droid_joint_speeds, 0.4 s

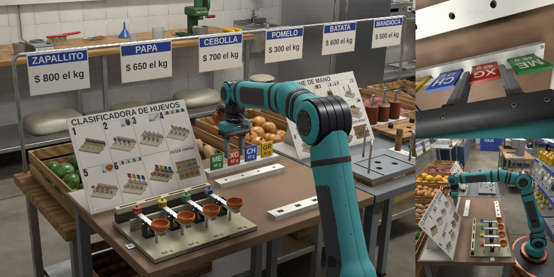R joints 4 18 82 0 80 -12, 837 -56 61, 0 0 -100, -14 99 0, 51. Camera -842 872 767, 85 -42 -32, -44 -90 0

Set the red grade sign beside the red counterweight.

[0.00, -0.02, -0.13, 0.00, 0.15, 0.00, 0.63]
